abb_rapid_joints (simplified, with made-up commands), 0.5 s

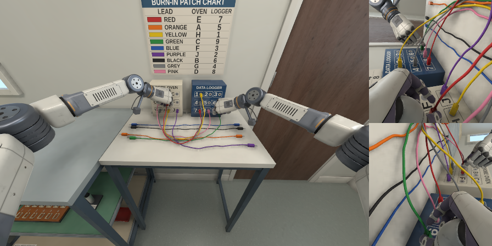R joints 94 43 -91 72 117 -41 -90, 744 -190 52, 71 3 -71, -4 100 0, 9, tips 15 30 124, 15 64 125, 7 45 68, -10 41 60, -22 40 55. L joints 101 32 -96 69 117 -40 -81, 749 94 102, 71 -6 -70, 8 100 0, 7, tips 16 -31 124, 16 -62 125, 7 -44 65, -10 -42 58, -22 -41 52. Torso joints 520. Base. Head 0 34. Camera 138 0 400, 83 0 -56, 0 -100 0
T_ROB_R: MoveAbsJ [93.6,42.6,-90.8,72.1,116.8,-41.1,-89.7], v10, fine, tool0;
T_ROB_R: g_MoveTo 9.3;
T_ROB_R: Set_thumb [15.4,30.1,123.8];
T_ROB_R: Set_index [15.5,63.9,125.4];
T_ROB_R: Set_middle [6.8,45.1,67.7];
T_ROB_R: Set_ring [-9.9,41.0,60.0];
T_ROB_R: Set_little [-21.7,40.3,54.7];
T_ROB_L: MoveAbsJ [101.2,31.6,-95.6,69.2,116.8,-40.1,-81.1], v10, fine, tool0;
T_ROB_L: g_MoveTo 6.6;
T_ROB_L: Set_thumb [16.0,-31.4,124.4];
T_ROB_L: Set_index [16.4,-61.9,125.4];
T_ROB_L: Set_middle [6.9,-44.0,65.3];
T_ROB_L: Set_ring [-10.2,-41.8,57.6];
T_ROB_L: Set_little [-21.7,-40.9,52.1];
Set_torso [519.9];
Set_base [0.0,0.0,0.0];
Set_head [0.1,34.3];

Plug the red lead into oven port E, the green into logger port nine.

T_ROB_R: MoveAbsJ [94.7,43.2,-92.6,73.5,117.6,-40.1,-89.2], v20, fine, tool0;
T_ROB_R: g_MoveTo 2.3;
T_ROB_R: Set_thumb [15.1,36.2,124.8];
T_ROB_R: Set_index [15.5,58.6,125.4];
T_ROB_R: Set_middle [6.2,43.2,73.5];
T_ROB_R: Set_ring [-9.8,40.7,66.0];
T_ROB_R: Set_little [-21.0,39.2,59.3];
T_ROB_L: MoveAbsJ [101.5,32.3,-96.2,70.7,116.3,-39.6,-79.9], v20, fine, tool0;
T_ROB_L: g_MoveTo 2.8;
T_ROB_L: Set_thumb [15.3,-35.6,124.3];
T_ROB_L: Set_index [16.4,-58.3,125.5];
T_ROB_L: Set_middle [6.5,-43.3,74.4];
T_ROB_L: Set_ring [-10.1,-40.1,65.8];
T_ROB_L: Set_little [-21.0,-38.6,59.9];
Set_head [-0.1,34.4];
